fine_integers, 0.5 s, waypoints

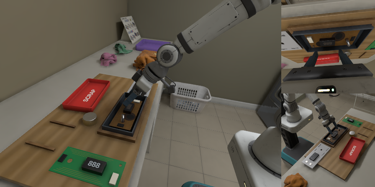R 612 -32 943, 56 0 -83, 0 100 0, 70. Camera 478 432 1258, 17 -84 -52, -97 -24 7
61215,-3151,94337,-39,25488,-17,6985

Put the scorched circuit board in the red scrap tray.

61237,-3143,92134,-41,25488,-12,6985
